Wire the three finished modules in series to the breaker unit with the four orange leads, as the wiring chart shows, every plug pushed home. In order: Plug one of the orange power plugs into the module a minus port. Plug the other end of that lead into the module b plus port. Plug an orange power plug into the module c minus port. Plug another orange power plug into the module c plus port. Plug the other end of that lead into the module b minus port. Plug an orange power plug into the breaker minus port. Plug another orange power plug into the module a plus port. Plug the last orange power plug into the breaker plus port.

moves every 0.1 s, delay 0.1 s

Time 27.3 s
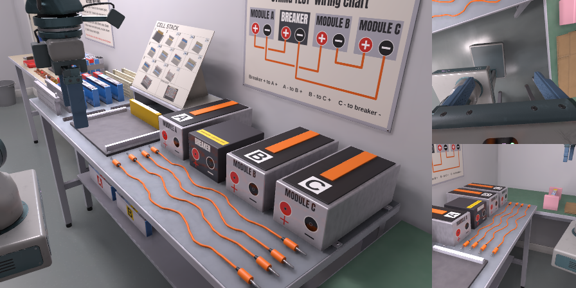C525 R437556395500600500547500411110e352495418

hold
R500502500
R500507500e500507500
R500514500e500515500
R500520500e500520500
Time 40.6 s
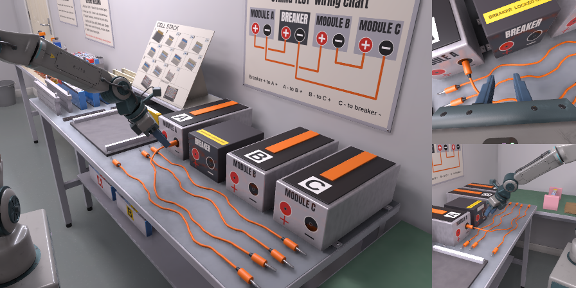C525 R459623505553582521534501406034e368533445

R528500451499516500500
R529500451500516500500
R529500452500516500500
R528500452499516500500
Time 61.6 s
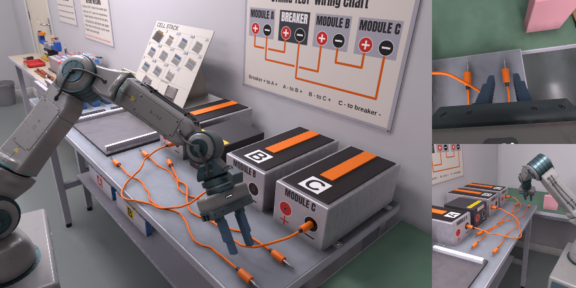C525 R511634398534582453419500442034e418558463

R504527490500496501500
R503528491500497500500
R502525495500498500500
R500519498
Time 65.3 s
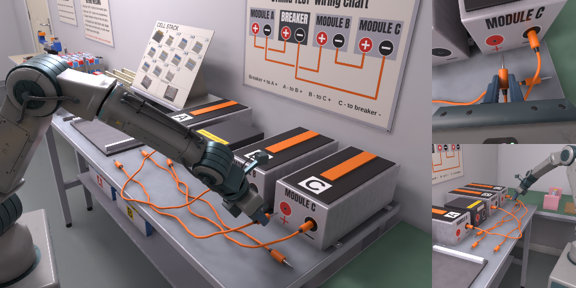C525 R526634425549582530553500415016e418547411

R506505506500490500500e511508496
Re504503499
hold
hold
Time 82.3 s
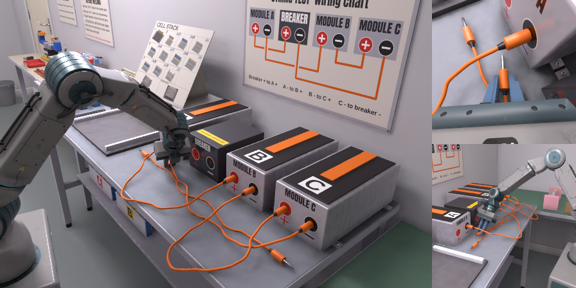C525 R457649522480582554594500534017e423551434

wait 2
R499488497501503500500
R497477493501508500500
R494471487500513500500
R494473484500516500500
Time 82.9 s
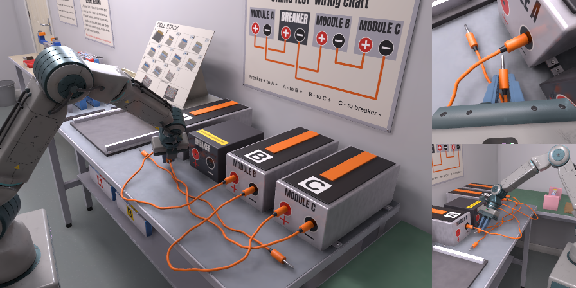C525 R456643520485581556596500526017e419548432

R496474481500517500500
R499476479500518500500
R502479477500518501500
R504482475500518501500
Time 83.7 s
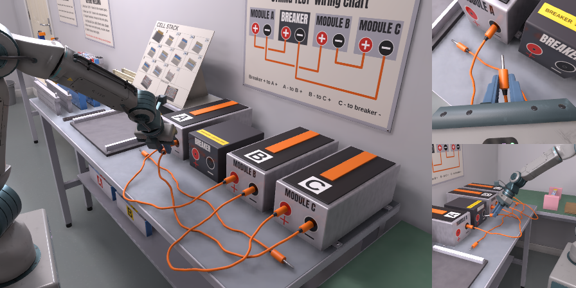C525 R458626500515582555596500474017e388533425

R517501474500518500500
R519506475500518500500
R521509478500518500500
R522512482499518500500
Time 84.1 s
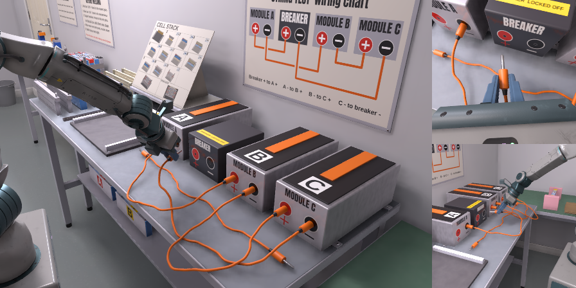C525 R466627489529582550586501449017e384532424

R523516490499518500500
R524518499500518500500
R522517505500516500500
R517513508499513500500
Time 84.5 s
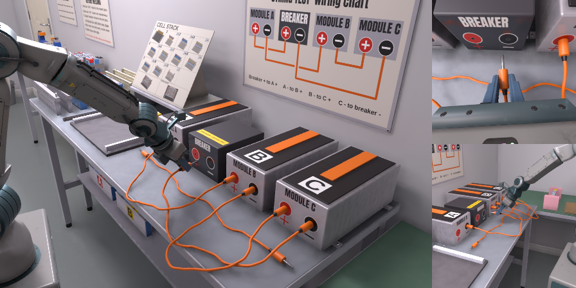C525 R477635487541582539568501426017e392534428

R509507506500508499500
hold
hold
hold
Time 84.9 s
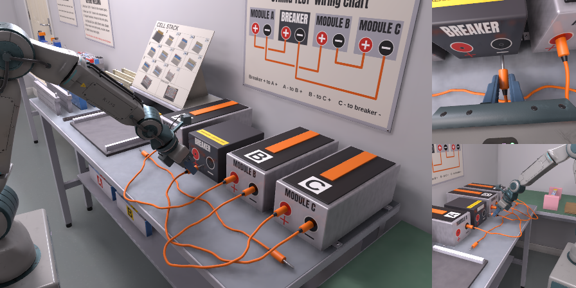C525 R479636488545582536562500422017e393535431

R505500504499500501500
R509500508
R510501509499501501500
R508500507
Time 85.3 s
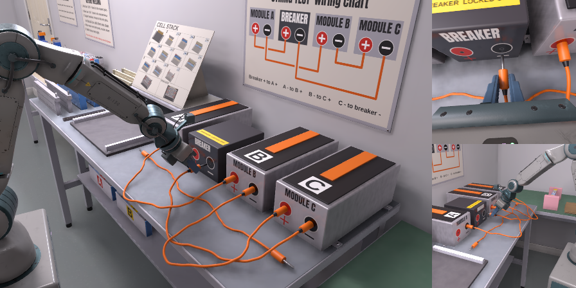C525 R482637490544583535562500422017e395536433

R508499506
R509500507
R511500509
R512500509
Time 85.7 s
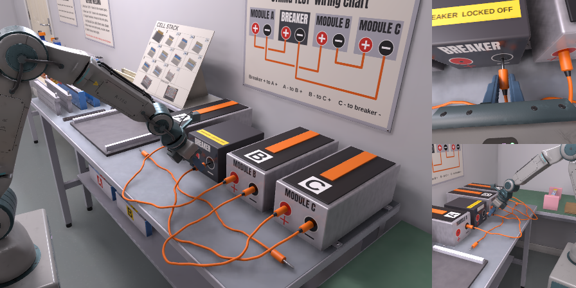C525 R485636493544583535562500421017e398537435

R512500510
R513500510
R513500510
R514501511
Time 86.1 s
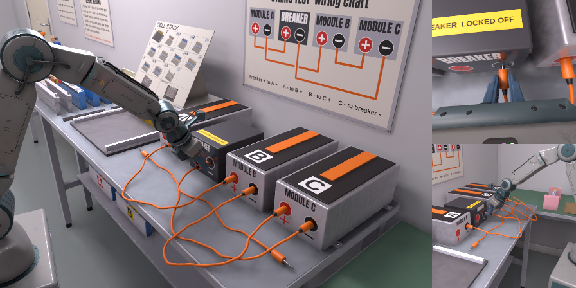C525 R488636496543584534562500421017e401539438

R509500507
R507500505
R505500503501500498500
R502500501
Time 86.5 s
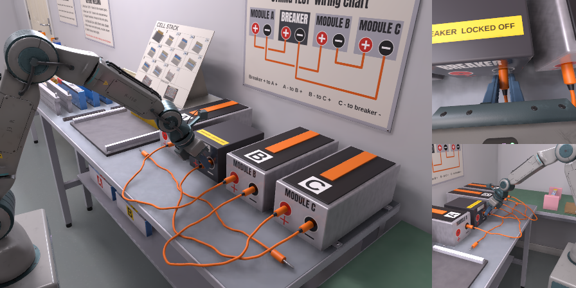C525 R490636497543584534562500421017e402539439

R500500500
R499500499
R499499499
hold
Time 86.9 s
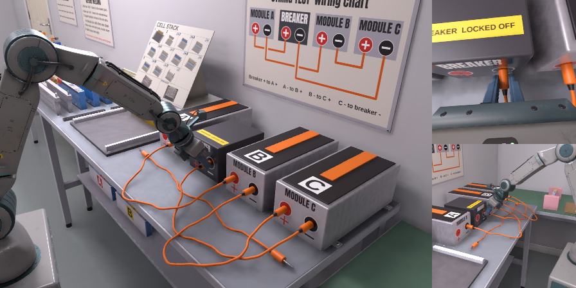C525 R490637497544583535562500421017e401539438

hold
R499500500500500500517
R499498500
R495489498499498500500
R488480496499495500500
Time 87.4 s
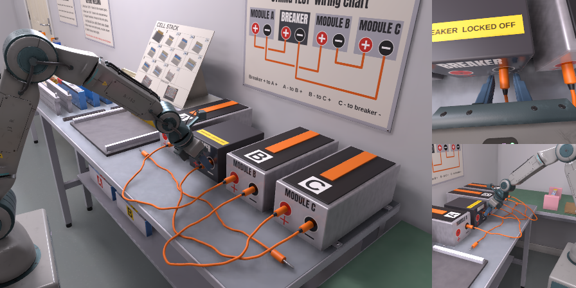C525 R489636497544583535562500421034e400538438

R478478497500490500500
R471481499500485500500
R469485502500482500500
R469486505500481499500
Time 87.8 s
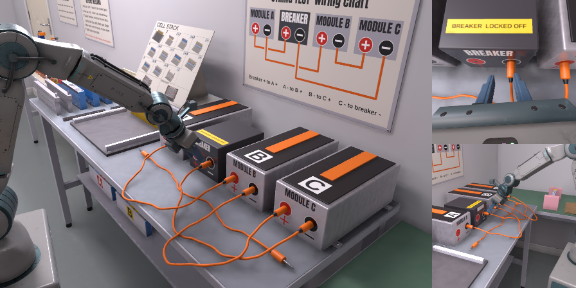C525 R481628495539583540572499431034e394535432

R471489509500481499500
R471492512499481500500
R473494516499482500500
R474495519500482499500
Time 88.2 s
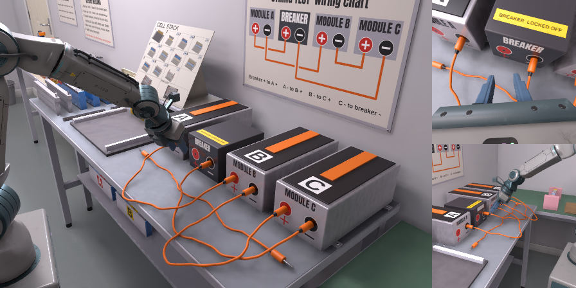C525 R468623499528583549588498453034e387533427

R474497522500481499500
R475499524500481500500
R476501526500482500500
R476502525501482499500
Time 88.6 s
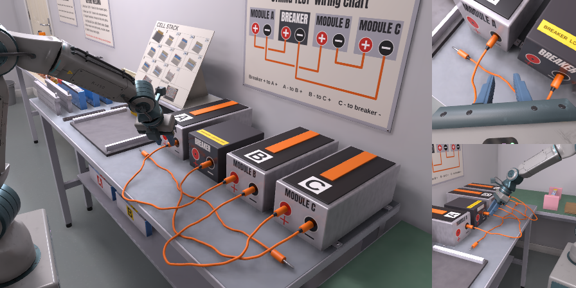C525 R457622508514583554598496479034e387533428

R477505525501481499500
R478507525500482500500
R479510524500482500500
R479511523501482499500
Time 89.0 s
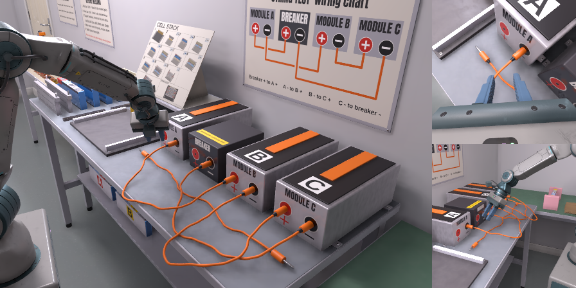C525 R446624520498582557599495510034e394535431

R480514523501481499500
R481517523500481499500
R483518521500483500500
R485517517501485500500
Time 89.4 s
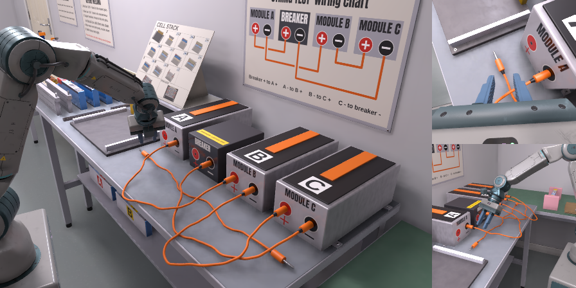C525 R438630529485582555594494534034e402538434

R491511510501491500500
hold
hold
hold
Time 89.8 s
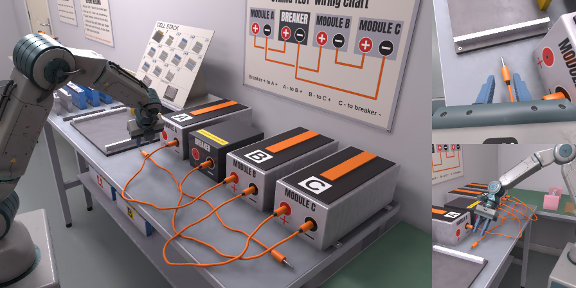C525 R434635534478582553588494547034e408542437

R499509505500500499500
R497518510500499499500
R498525512500499499500
R499526511
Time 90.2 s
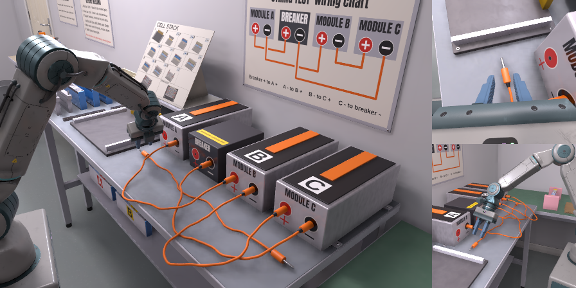C525 R433638536478582553588493547034e411544439

R499523507
R500518503
R501510500
hold
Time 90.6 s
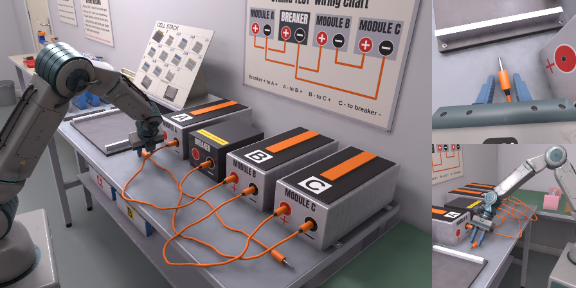C525 R433648539478582553588493548034e417549443

hold
R500500499500500499466
hold
hold
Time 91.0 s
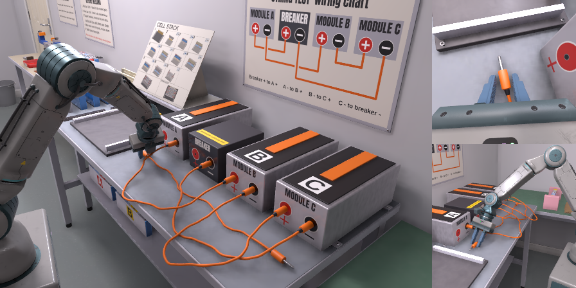C525 R433649539479582553588492548017e417548443

hold
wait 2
R500491500500505501500
R500483500500512501500
R499483500500516501500
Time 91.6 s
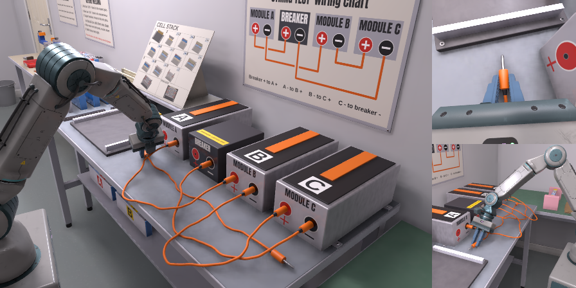C525 R433648539480582554589492545017e415547443

R499487500500518501500
R500489500500519501500
R500490500500519501500
R500490500500519501500
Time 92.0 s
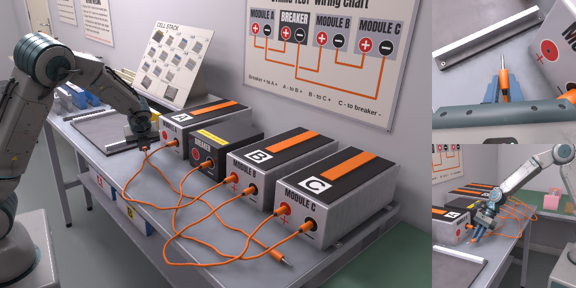C525 R433641539495582557598494517017e403540442

R500490500499519501500
R500490500500519501500
R500490501500519501500
R500490500500519501500
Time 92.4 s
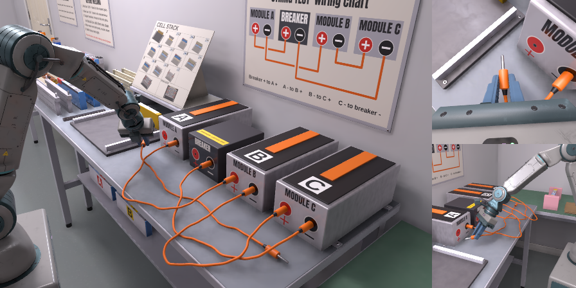C525 R433637539508582557600496492017e394537443

R499491500500519501500
R499493500500519501500
R499495501500519501500
R501499503500520501500
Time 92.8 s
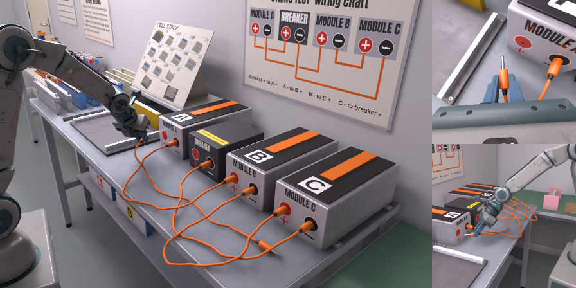C525 R433634539522582553594497465017e383535446

R503503505501520501500
R504506505501519501500
R505505505501519501500
R506504505501520501500
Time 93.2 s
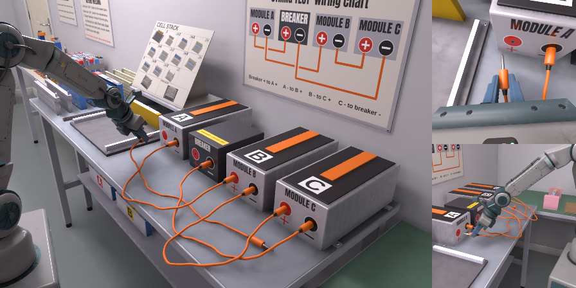C525 R434635540535582545580499440017e375536453

R506504505501518500500
R504502503500511500500
R502500501500505500500
hold
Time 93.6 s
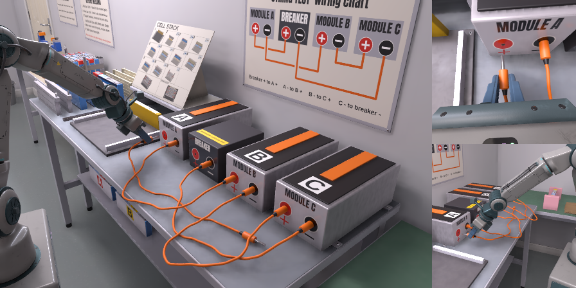C525 R436636542544582536564500423017e367539462

hold
R504501503
R508502506499500501500
R509501507
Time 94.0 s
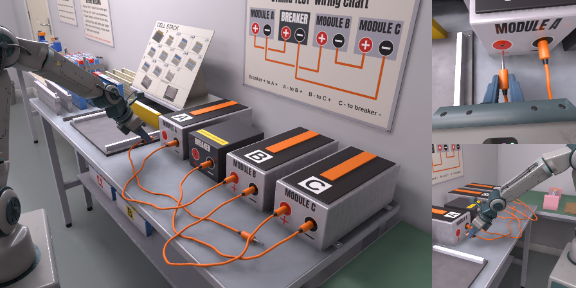C525 R437636543544582536563500422017e367540463

R508500506
R508500506
R510500508
R511500509
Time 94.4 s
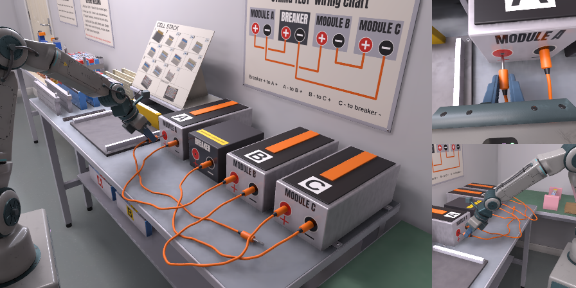C525 R441637546544583535563500422017e370541466

R512500510
R511500510
R512500510
R512500511
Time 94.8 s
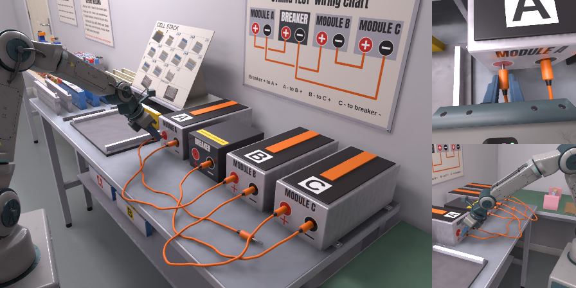C525 R444636549543584534562500422017e373543469

R512501511
R507500507501500499500
R506500506
R503500504
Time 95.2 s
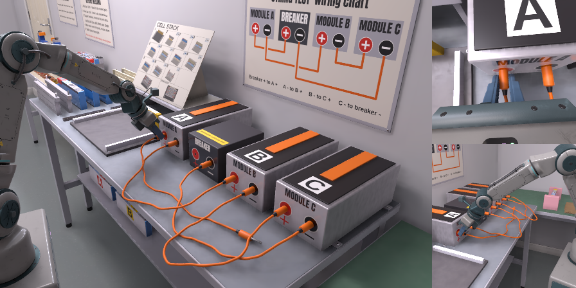C525 R447636550543584534562500422017e375545471

R501500502
R499500500
R498500499
R498500499
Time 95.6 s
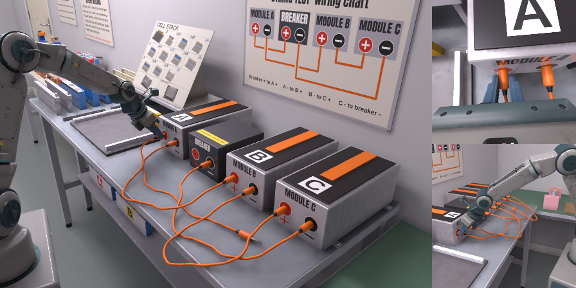C525 R447636550543583534562500421017e374544470

hold
hold
R499500499500500500517
R499499499
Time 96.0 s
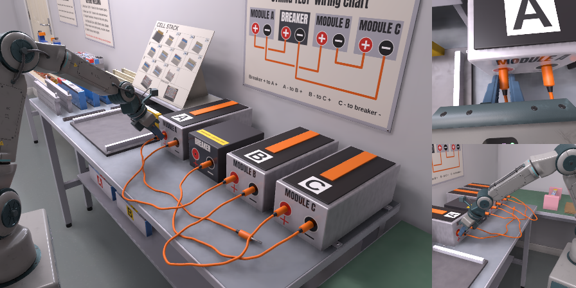C525 R447637550544583535562500422019e374544470

R497490495
R494480488500502500500
R491475474500507500500
R492477462500511500500
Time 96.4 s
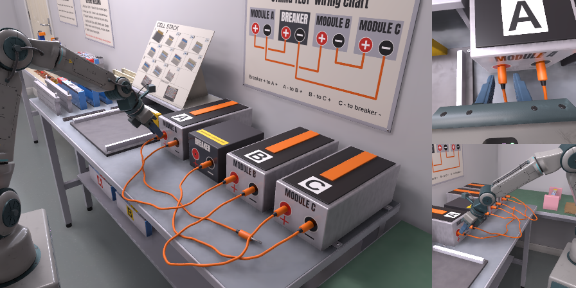C525 R444631547545583534560500420034e372542467

R498481453500513500500
R506485449500515500500
R516490449500516500500
R523494451500515500500
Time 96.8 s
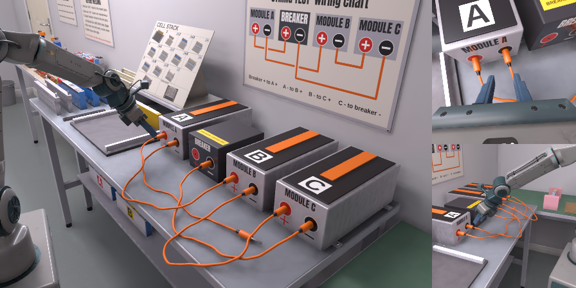C525 R445623527550583525543501410034e366536453

R529497453500515500500
R531499454499515500500
R532500454499514500500e503500498
R532500455500514499500e503501500
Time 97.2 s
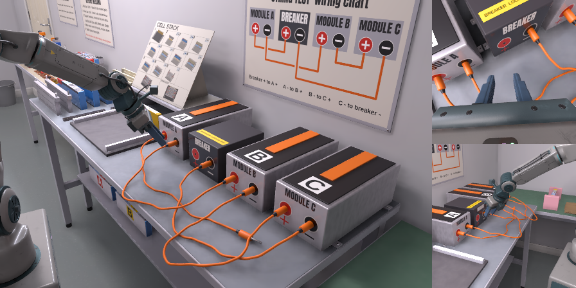C525 R457622507554583513523500403034e368533447

R531500455500514499500
R532500455500514500500
R532500455500514500500
R532500456499514500500
